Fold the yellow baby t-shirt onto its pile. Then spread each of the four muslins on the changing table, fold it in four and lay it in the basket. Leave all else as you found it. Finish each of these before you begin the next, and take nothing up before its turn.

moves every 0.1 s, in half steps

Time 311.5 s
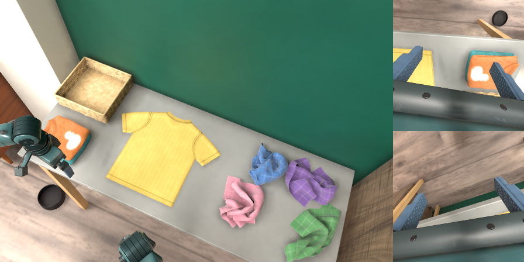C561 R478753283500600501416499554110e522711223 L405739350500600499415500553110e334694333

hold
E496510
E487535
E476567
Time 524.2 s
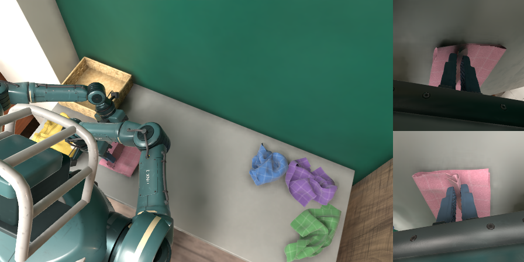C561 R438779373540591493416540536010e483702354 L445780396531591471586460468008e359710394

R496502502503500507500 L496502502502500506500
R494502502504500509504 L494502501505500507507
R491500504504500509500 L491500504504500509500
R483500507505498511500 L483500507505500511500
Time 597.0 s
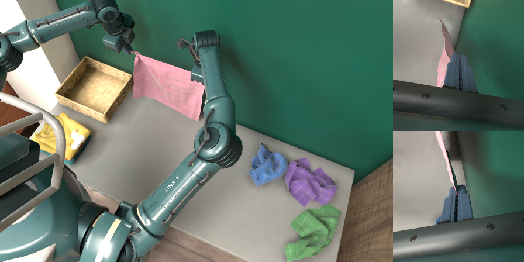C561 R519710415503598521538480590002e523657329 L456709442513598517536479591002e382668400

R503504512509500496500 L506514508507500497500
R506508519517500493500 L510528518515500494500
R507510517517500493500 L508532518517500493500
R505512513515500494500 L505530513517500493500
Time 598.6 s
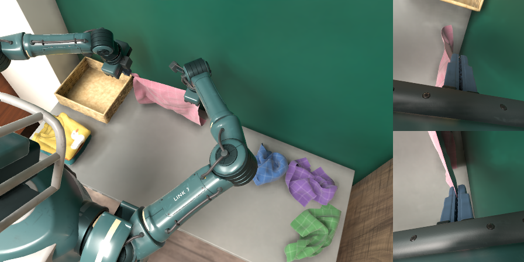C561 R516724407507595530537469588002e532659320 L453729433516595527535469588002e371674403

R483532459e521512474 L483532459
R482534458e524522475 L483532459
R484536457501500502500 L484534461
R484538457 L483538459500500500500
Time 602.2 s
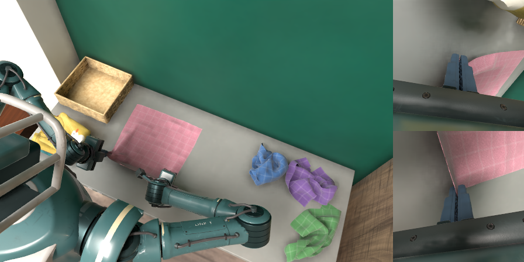C561 R492779351513588545535453581002e548701296 L430780379522588541532454582002e368702405

R493510490e499514498 L493510490
Re500508496
L500500500
hold
L501500502502500499500
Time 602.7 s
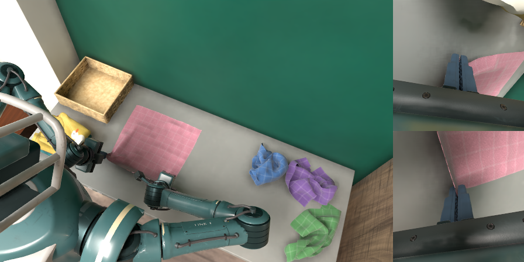C561 R492780350513588545535453581002e547703296 L429780378522588541532454582002e368704405

hold
R500500500498500501510 L500500500498500501510
R500500500496500502508 L499500498496500502507
R500502500494500502507 L499502498494500502510
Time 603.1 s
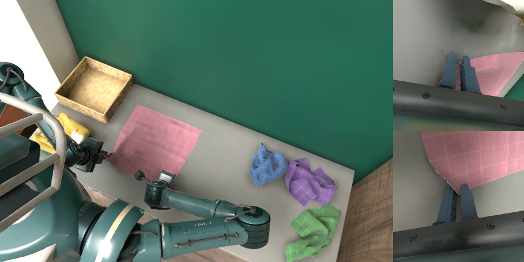C561 R492780350513589544535454582010e547702296 L429781378522589540533454583011e368704405

R499502498494500502500 L499502498494500502500
R497500493493500503506 L496500495493500503507
R496500484489500505500 L492500486491500504500e498492501
R492500477487500505500 L487502475489500505500e500496500
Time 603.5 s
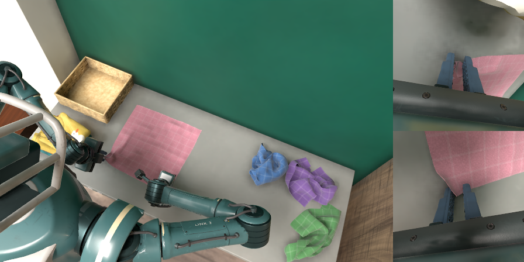C561 R491780349510592539536460584016e548701296 L429781376520591535533460585015e367702405

R489500470484500504500 L482502468487500505500e499500498
R490500467483498505500 L482502468487500505503
R493500473482498508500 L487500475485502506500
R497486484480500509508 L493486483483502507506
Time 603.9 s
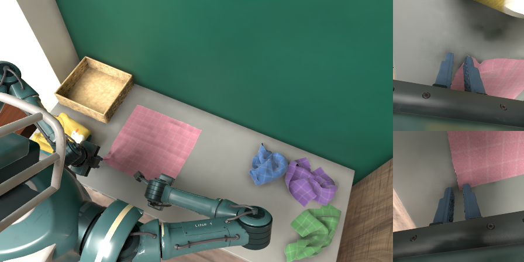C561 R489780342506596527537473589016e548699295 L425781370516595526536470589018e366702405

R502460495478500509500 L497460493483500507500
R506440499477500508511 L499440498483500507506
R508432503479500507500 L504430498483500507500
R509444511483500507500 L508442508486500508500
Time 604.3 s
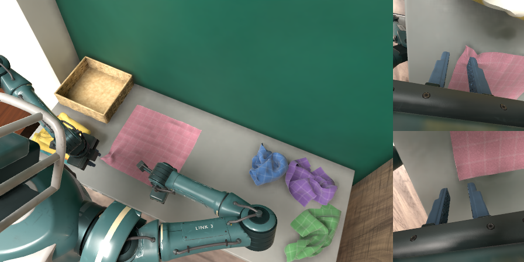C561 R490768342500599512538489592031e548692294 L425769369511598514537483592030e363693406

R513466525491500504500 L516466522490500507500
R521484545493500499505 L524484542493500505505
R531490567e490484543 L534488564496500506500
R538492584496500495500e488482553 L541490581496500506500
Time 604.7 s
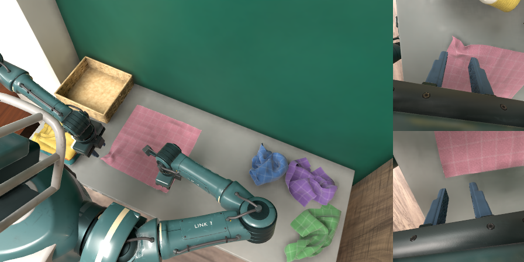C561 R495763351498600506538495592036e548688298 L430764378507599508537490592035e362689405

R542492595e485488556 L545492592496500506500
R543494597498500496500e484494555 L546494593498500505500
R541498591498500496500e480496556 L543496590498500505500
R536502585497500499500 L540500583
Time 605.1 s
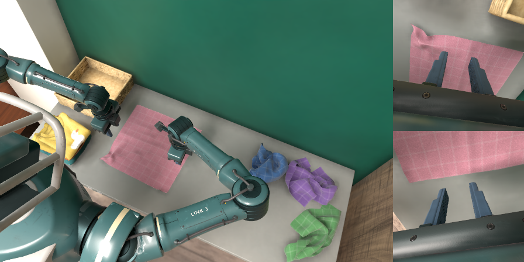C561 R504762372501600503538497592036e544686311 L440763398502600505538495592035e367688406

R534506579 L536504576498500501500
R530512572500500500500 L533512568498500501500e534512499
R530520570499500498500 L531518567496500502500e538514497
R529526568 L531526567e542518495
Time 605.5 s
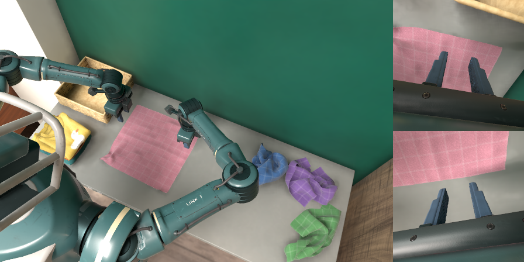C561 R510764388501600501538498593036e539688322 L447765413501600502538498593035e375691405

R528532566498500501500 L531534567498500501500
R528536566 L532536565498500501500
R527542564500500500500 L529540564
R521536550500500500500 L523534549500500500500
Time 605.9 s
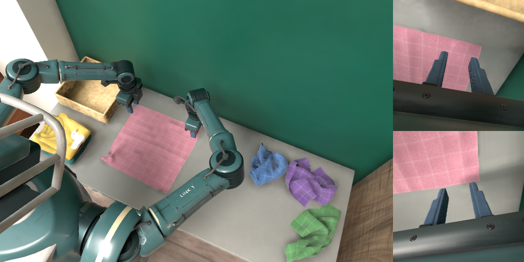C561 R516772403500600500538500593036e532695333 L454773428500600500538500593035e386698403

R510518524 L510518524
hold
L500498500
hold
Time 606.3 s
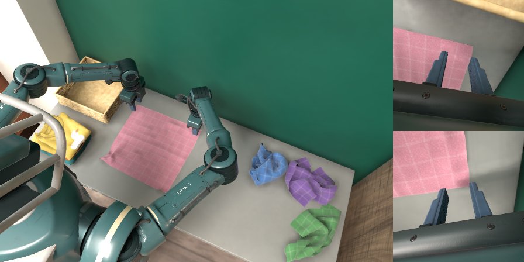C561 R518774406500600500538500593036e529697335 L455775431500600500538500593035e389700402

R500506500 L500506500
R500518500 L500518500
R499528498 L498528501
R497530499 L498532501
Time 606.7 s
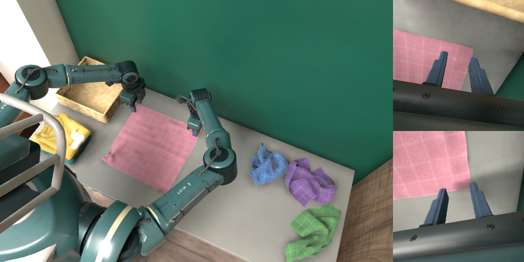C561 R518777405500600500538500593036e529699335 L455778431500600500538500593035e389702402

R498528501 L498530501
R497528499 L498528501
R497522499 L498522501
L500512500
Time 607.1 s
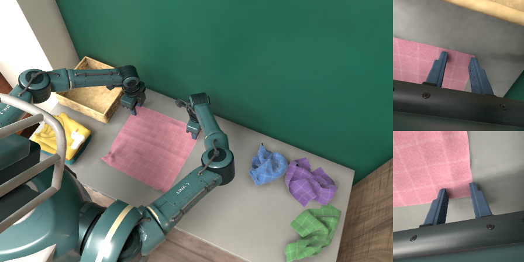C561 R517782406500600500538500592036e528701336 L454784431500600500538500593035e390706401

R500506500
hold
hold
R499506498500500500493 L499502498500500500493
R498506494500500500490 L498502496500500500490
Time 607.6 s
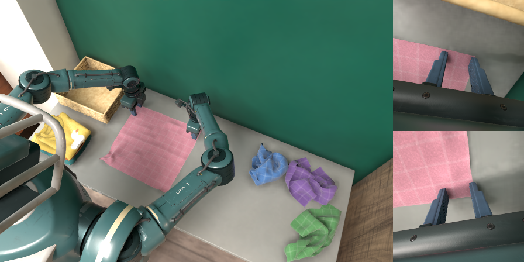C561 R517782406500600500538500592034e528701336 L454784431500600500538500592033e390706401

R498506494498500501490 L498502496500500500490e498492501
R499506494498500501490 L499504498500500500490
R499506494 L498504496
R499506494500500500495 L498504496500500500495
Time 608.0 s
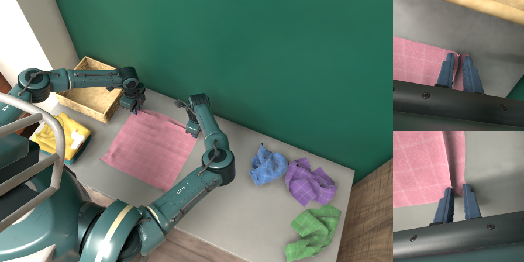C561 R517782405500600500538500592016e528701336 L454784430500600500538500593015e390705401

R499506494 L498504496
R499506494497500499497 L499504498500500500497
L498504496
R498506496500500500497 L499504498500500500497
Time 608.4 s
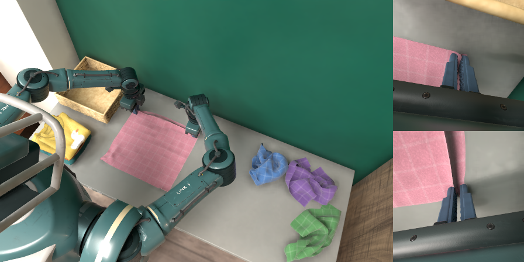C561 R516782404500600500538500592008e529701335 L454784429500600500538500592005e389705401

L499504498
R500506496498500501505 L499504498500500500505
hold
hold
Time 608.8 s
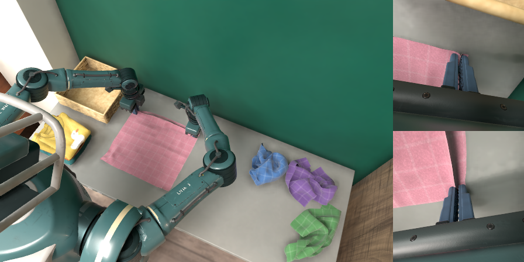C561 R516782404500600500538500592004e529701335 L454784429500600500538500592004e389705401

R498506496500500500495 L499504498498500501495
hold
hold
L500504500500500500500
hold
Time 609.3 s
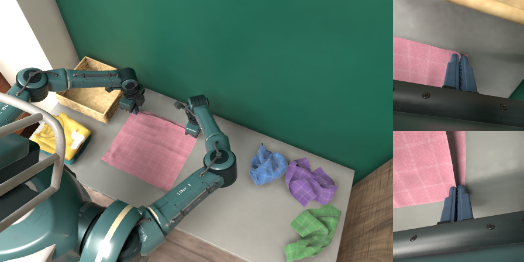C561 R516782403500600501538499592002e529701335 L453784429500600500538500593002e389705401

L499504498
R500506496
hold
hold
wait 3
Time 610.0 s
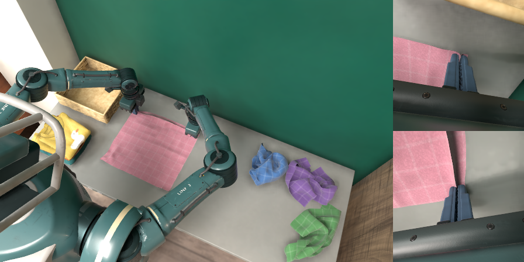C561 R516782403500600501538499592002e530700334 L453784429500600500538500593002e388705401

R498492494499500498500 L498492496502500499500
R496480491501500497500 L497478493
R495470489504500498500 L493466490504500498500
R494468485506500498500 L492466486506500498500
